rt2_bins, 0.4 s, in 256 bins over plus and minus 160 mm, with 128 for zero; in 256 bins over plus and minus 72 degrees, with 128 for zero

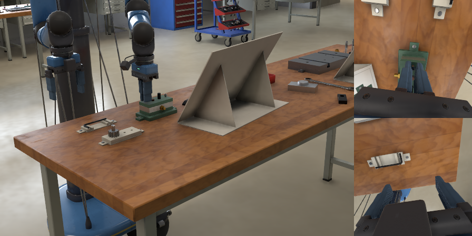R 400 -337 131, 0 0 -100, 0 -100 0, 94. L 495 -87 74, 0 0 -100, -99 10 0, 11. Base. Camera 1734 -1095 571, -69 64 -34, 69 73 -3

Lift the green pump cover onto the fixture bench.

0 128 128 128 128 128 128 0 128 129 133 128 128 128 191 128 128 128
